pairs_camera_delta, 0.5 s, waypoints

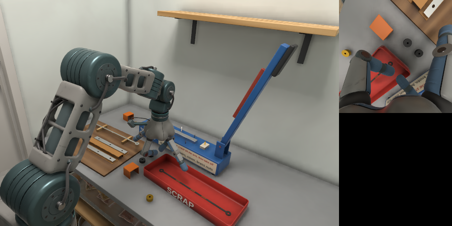R -43 159 868, -6 89 44, 66 -30 69, 11, tips 0 -15 128, 124 0 138, 0 15 128, -125 0 138. Base. Camera 587, 6 -90 -44

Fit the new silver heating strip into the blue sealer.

position x=-142 y=-72 z=+119 rotation rx=-0.4 ry=+1.6 rz=+0.8 thumb thumb_x=+0 thumb_y=+0 thumb_z=+0 index index_x=+0 index_y=+0 index_z=+0 middle middle_x=+0 middle_y=+0 middle_z=+0 ring ring_x=+0 ring_y=+0 ring_z=+0
